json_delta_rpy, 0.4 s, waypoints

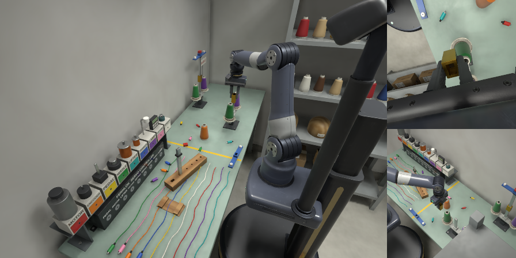R 362 -332 286, 0 0 -100, 100 3 0, 24. Base. Camera 125 785 830, 34 -75 -57, -92 -40 -2

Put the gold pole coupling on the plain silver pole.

{"arm": {"position": {"x": 2.6, "y": -101.3, "z": 0.7}, "rotation": {"roll": -0.5, "pitch": 0.0, "yaw": -0.7}, "grip": 0.00}}
